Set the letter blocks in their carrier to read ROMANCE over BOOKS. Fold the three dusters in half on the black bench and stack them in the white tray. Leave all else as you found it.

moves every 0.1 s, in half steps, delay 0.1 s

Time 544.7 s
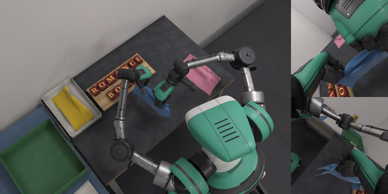C563 R509839410497600497423495436000t516544624i523561624m506555626r490543556l478542551e605814457 L485839439487599506422494438000t515466624i525454624m503456623r490457556l478458551e464825349

R500496498e502490498
hold
hold
hold
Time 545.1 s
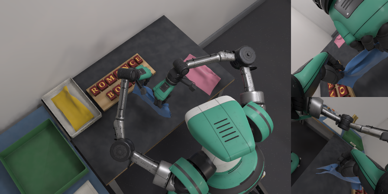C563 R509839410497600497423495436000t516544624i523561624m506555626r490543556l478542551e605813457 L485839439487599506422493437000t515466624i525454624m503456623r490457556l478458551e464824349

hold
hold
hold
hold
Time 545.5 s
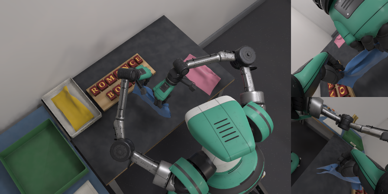C563 R509839410497600497423495436000t516544624i523561624m506555626r490543556l478542551e605813457 L485839439487599506422493437000t515466624i525454624m503456623r490457556l478458551e464824349

hold
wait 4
B501501500
B505506499
B511514499
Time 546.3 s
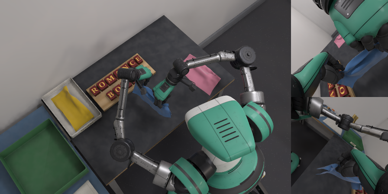C563 R509839410497600497423495436000t516544624i523561624m506555626r490543556l478542551e604813457 L485839439487599506422493437000t515466624i525454624m503456623r490457556l478458551e464824349

L494502500 B517522498
B522528498
B526533497
B530537497
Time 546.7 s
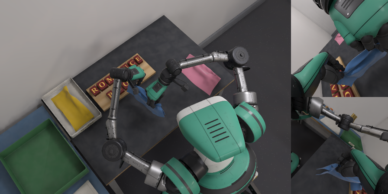C563 R499839410497600497423495437000t516544624i523561624m506555626r490543556l478542551e594813456 L475839439486599506422493438000t515466624i525454624m503456623r490457556l478458551e453824349

B532540496
B532541496
B531540497
B530537497
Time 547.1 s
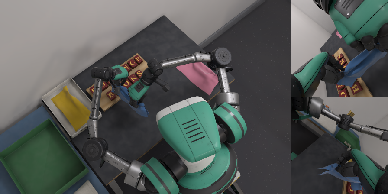C563 R478839411497600497422495438000t516544624i523561624m506555626r490543556l478542551e574813455 L454839440487599506421493439000t515466624i525454624m503456623r490457556l478458551e432824350

B527533497
B522528498
B517521498
B511514499
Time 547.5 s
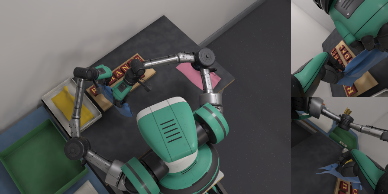C563 R459839411497600497422496438000t516544624i523561624m506555626r490543556l478542551e556813455 L436839440487599506421493439000t515466624i525454624m503456623r490457556l478458551e413824351

R506498500 B505507500
hold
hold
hold
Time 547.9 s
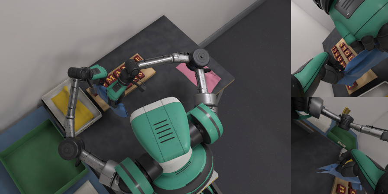C563 R455839411497600497421496438000t516544624i523561624m506555626r490543556l478542551e552813455 L432839440487599506421493439000t515466624i525454624m503456623r490457556l478458551e409824351

hold
hold
hold
hold
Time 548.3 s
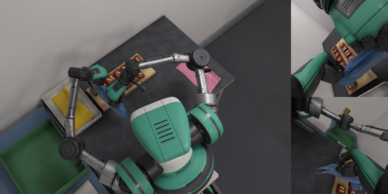C563 R455839411497600497421495438000t516544624i523561624m506555626r490543556l478542551e552813455 L432839440487599506421493439000t515466624i525454624m503456623r490457556l478458551e408824351

hold
hold
hold
hold
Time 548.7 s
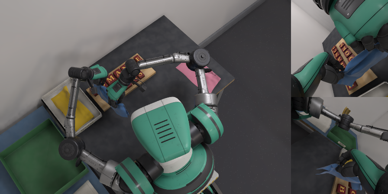C563 R455839411497600497421495438000t516544624i523561624m506555626r490543556l478542551e552813455 L432839440487599506421493439000t515466624i525454624m503456623r490457556l478458551e409824351

hold
hold
hold
R490498499 L490498499
R478498498498500502500 L478498496502500502500
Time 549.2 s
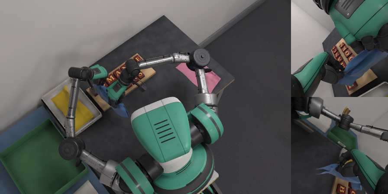C563 R455839411497600497421495438000t516544624i523561624m506555626r490543556l478542551e552813455 L432839440487599506421493439000t515466624i525454624m503456623r490457556l478458551e409824351

R466498494 L466498494
R455498493498498504500 L455500493502500504500
R449498494496498504500 L449498494504500504500
R447498494496500504500 L447498494504498504500
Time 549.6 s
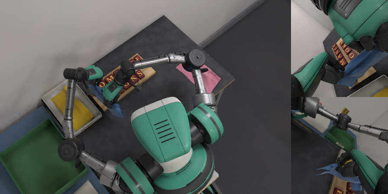C563 R448839410495600496422494438000t516544624i523561624m506555626r490543556l478542551e546813454 L425838439485599507421493439000t515466624i525454624m503456623r490457556l478458551e408825350

R445496494496500506500 L447498492504498506500
R445496494496498506500e461498487 L447498492
R447498494496498504500 L449498494502500504500
R447498494496500504500 L447498494504500504500
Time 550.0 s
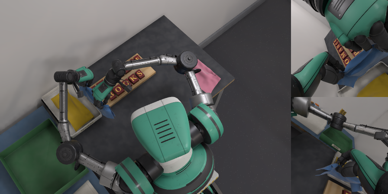C563 R436838409492599493423489437000t516544624i523561624m506555626r490543556l478542551e536814452 L413838438482598510422492438000t515466624i525454624m503456623r490457556l478458551e406825347

R445498494496500506500 L447498492504500506500
R445496494496500506500 L447500492504500506500e497494488
R448500496496500504500 L447500494e500490494
R448500496496500504500 L448500496502500504500
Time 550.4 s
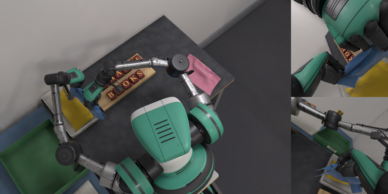C563 R425838408489599490424485437000t516544624i523561624m506555626r490543556l478542551e526815448 L402838437479597513422492438000t515466624i525454624m503456623r490457556l478458551e406824346

R446504496498500504500 L448504496502500506500
R444502496498500506500 L448502496504500506500
R446502496496500506500 L448502496504500504500
R446502496496502504500 L448502496502500504500
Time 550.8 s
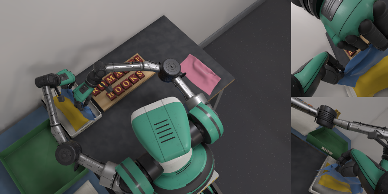C563 R413839407487598488425482437000t516544624i523561624m506555626r490543556l478542551e516817442 L390839436477596515422491438000t515466624i525454624m503456623r490457556l478458551e406823346

R446504498496502504500e457500461 L448504496502500506500
R448504496e461498457 L450504496
R452502495498500504500e463494455 L454502495502500504500
R458502497498500504500e465494454 L460502497504500504500
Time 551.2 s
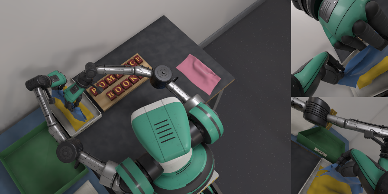C563 R401839406484598486425479438000t516544624i523561624m506555626r490543556l478542551e506817434 L378840435474595517422490438000t515466624i525454624m503456623r490457556l478458551e408821349

R468500498e475500462 L470500498
R478502498 L480498497
R486502499498500502500 L488500499500500502500
R492498499 L492500501
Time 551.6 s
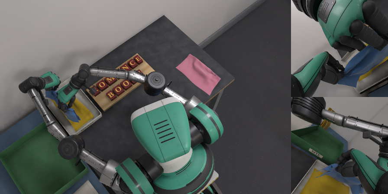C563 R394840406483597485425477438000t516544624i523561624m506555626r490543556l478542551e499817425 L371840434473595518423490438000t515466624i525454624m503456623r490457556l478458551e410819352

L496500500500500502500
hold
hold
hold
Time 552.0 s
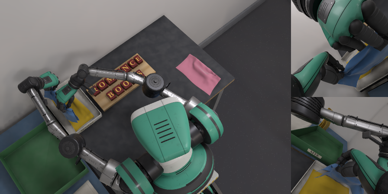C563 R392840406482597484425476438000t516544624i523561624m506555626r490543556l478542551e498818424 L370840435472594519423489438000t515466624i525454624m503456623r490457556l478458551e410819353

hold
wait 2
R489506493498502504500 L493504492498500502500
R479512485495502508500 L485508487496500504500
R475514480493500509500 L481510483496500504500
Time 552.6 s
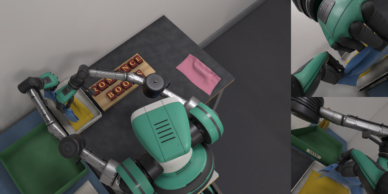C563 R391841405480597483426474439000t516544624i523561624m506555626r490543556l478542551e498818423 L369841434471594518423488438000t515466624i525454624m503456623r490457556l478458551e410819352

R477514482493500509500 L483510485496500504500
R483516485495500508500 L487514489496500504500
R489518493494500506500 L493516492496500504500
R494520494494500504500 L496518494
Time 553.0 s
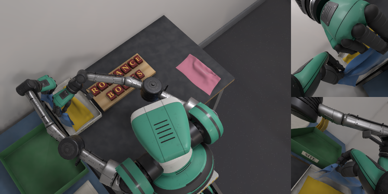C563 R386844401474594479428467440000t516544624i523561624m506555626r490543556l478542551e496822421 L365844431468594515423484438000t515466624i525454624m503456623r490457556l478458551e409820351

R494520494496500504500 L496518496498500502500
R494520494496502506500 L494516494498500502500
R496518496 L496516496498500502500
R506514506498500502500 L504516502498500502500
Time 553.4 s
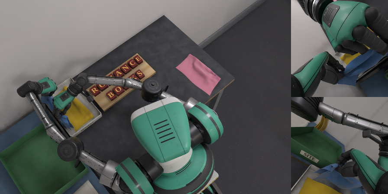C563 R384849400471592476429462441000t516544624i523561624m506555626r490543556l478542551e496826422 L364848430467593514423482438000t515466624i525454624m503456623r490457556l478458551e408822350

R517510513 L513514507
R523508520 L515512511498500502500
R525510520 L515512513
R525514520500500502500e529506536 L517516513498500504500
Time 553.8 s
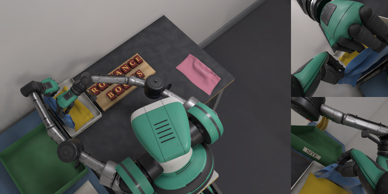C563 R388851403470592475429461441000t516544624i523561624m506555626r490543556l478542551e500829428 L366851431465593512424480439000t515466624i525454624m503455623r490457556l478458551e407824349

R525520518498500502500 L519520515
R525522518 L521522515498500504500
R523524520 L521524517
R521520519498500502500 L517522515498502502500
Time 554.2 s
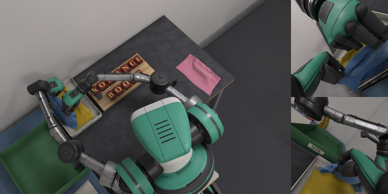C563 R393856407469592474429460442000t516544624i523561624m506555626r490543556l478542551e506831435 L370856435463592511424477439000t515466624i525454624m503456623r490457556l478458551e407827349

R519518515 L515520513496502502500
R517516513 L515516511
R515518511 L515516511498500502500e500502500
R515518511500500502500 L515518511498500504500
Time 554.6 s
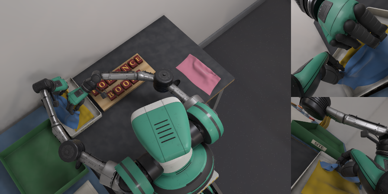C563 R397860410468591474430459442000t516544624i523561624m506555626r490543556l478542551e510835440 L373860437461592509424474440000t515466624i525454624m503456623r490457556l478458551e407829350

R517516513 L515516511
R515512513 L515512511
R513510509e511502507 L513510509
R511510507e511500507 L511510507498500502500
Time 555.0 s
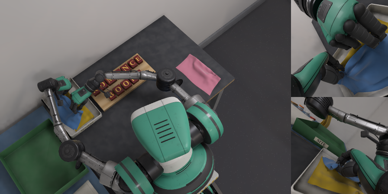C563 R400864413467591473430458442000t516544624i523561624m506555626r490543556l478542551e514838443 L376864440460591509425473440000t515466624i525454624m503455623r490457556l478458551e407830350

R511508507e511502507 L511510507
R513512509 L511510509
R513510511 L511508509
R511510509 L511510507
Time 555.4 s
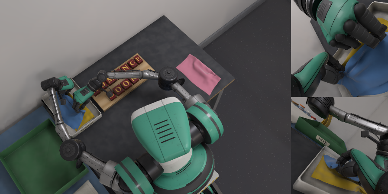C563 R403866415468591473430458442000t516544624i523561624m506555626r490543556l478542551e517838444 L379866442459591508425471440000t515466624i525454624m503455623r490457556l478458551e408831351

R511508507 L510508505
L506504504
hold
hold
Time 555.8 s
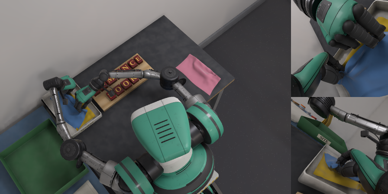C563 R404868416468591473430458442000t516545624i523561624m506555626r490543556l478542551e519840446 L380868443459591508425471440000t515466624i525454624m503455623r490457556l478458551e408832352

hold
R502500500
hold
L498498500
hold
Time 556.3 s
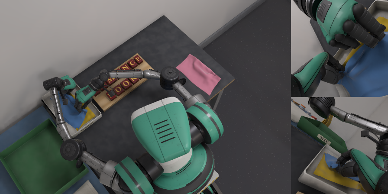C563 R404868416468591473430458442000t516545624i523561624m506555626r490543556l478542551e519840446 L380868443459591508425471440000t515466624i525454624m503455623r490457556l478458551e408832352

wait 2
Rt501515494i499496499m499491496r500500501 Lt502483494i496505497m502504497r500500501l500501501
Rt500501498i500501500m500501498r500499502l501499503 Lt501494498i499495501m503493501r500500503l501502503
Rt499485500i500507501m500511499r500498505l501497505 Lt500506500i499482502m502481502r500502507l501502506
Rt499479501i501509501m500515500r500498508l500498504 Lt500512501i500479501m501481501r500502508
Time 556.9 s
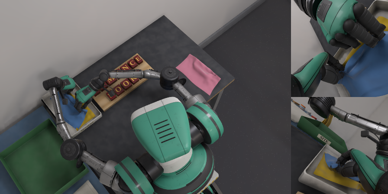C563 R404868416468591473430458442000t516544624i523562624m506556625r490542557l478541552e519840446 L380867443459591508425471440000t515465624i524452625m505453624r490457557l478459552e408832352

Rt499479501m500514501r500499507l500499503 Lt500514501i500481500m501480501l500501503
Rt499489500m500506500l500500502 Lt500508500i499490499m501489500r500501503l500500502
Ri500501500r500500502 Lt500503500m500495500r500500502l500500502
Rl500500502
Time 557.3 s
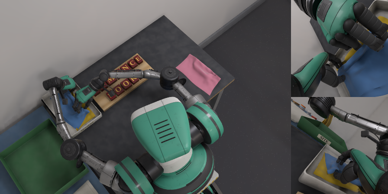C563 R404868416468591473430458442032t515523624i524570625m506571625r490540565l478539557e519840446 L380867443459591508425471440031t515477624i524430626m506430625r490459565l478461557e408832352

Lr500500501
Rl501500502 Ll501500501
R502496502 L502498500t500499500
R506492504 L504494502
R513488509 L506488504
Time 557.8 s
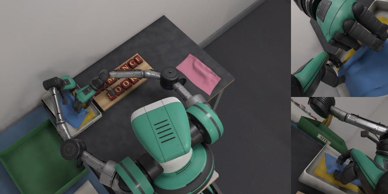C563 R405867416468591473430458442033t515523624i524570625m506570625r490540566l479539559e519840446 L380867443459591508425471440033t515477624i523429625m506429625r490459566l479460559e408832352

R519484515 L511484507
R517480515502500498500 L513480509
R513478509504500494500 L513478509
R508476505505500492500 L508478505502500498500
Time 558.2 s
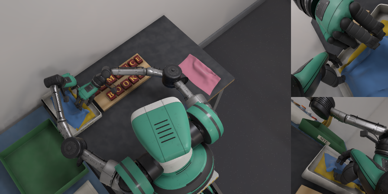C563 R408864419469591474430459442033t515523624i524570625m506570625r490540566l479539559e522838448 L382864445459591508425472440032t515477624i523429625m506429625r490460566l479460559e409830353

R506474502507500491500 L506476504504500494500
R504476500507498491500 L506476504506500494500
R502478500509498489500e485464491 L506476504506500494500
R500478498509500489500e485462491 L502476502506500494500
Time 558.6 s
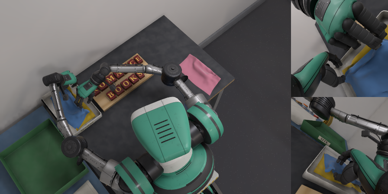C563 R409859420475595479427467440033t515523624i524570625m506570625r490540566l479539559e521833447 L384859446463592511424476439032t515477624i523429625m506429625r490460566l479460559e410828354

R498476494507500491500e485466489 L500476500506500494500
R498478496507500491500e485474487 L500480498506500494500
R498480496507500491500 L500480500506500494500
R500484498506500494500 L500486498504500494500
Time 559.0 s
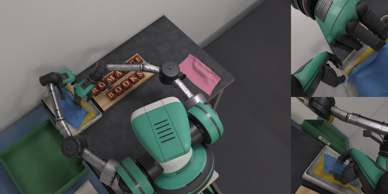C563 R409854420482597485425476438033t515523624i524570625m506570625r490540566l479539559e518826445 L384854446467593515423483439032t515477624i523429625m506429625r490460566l479460559e410827354

R500490498504500496500 L500490500504500496500
R498492500502500496500 L500492500
hold
R500496498502500500500 L500496500
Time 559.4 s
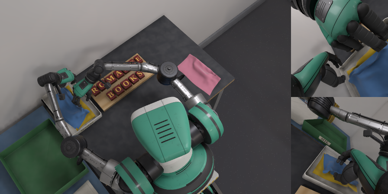C563 R409853420486598487424481438033t515523624i524570625m506570625r490540566l479539559e515823443 L384852446470594517423486438032t515477624i523429625m506429625r490460566l479460559e410827354

hold
hold
hold
hold
B499496500
